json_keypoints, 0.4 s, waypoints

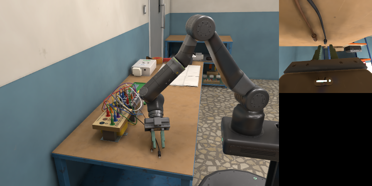R 453 306 36, -24 73 -64, -95 -31 0, 26. Base. Camera 294 1139 628, 25 -89 -38, -96 -26 -3
{"arm": {"points": [481.3, 218.9, 113.6, 474.9, 313.5, 36.5, 431.1, 299.3, 36.5]}, "base": [0.0, 0.0, 0.000]}

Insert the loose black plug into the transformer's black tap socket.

{"arm": {"points": [478.0, 227.1, 91.7, 471.6, 321.6, 14.6, 427.8, 307.5, 14.6]}}
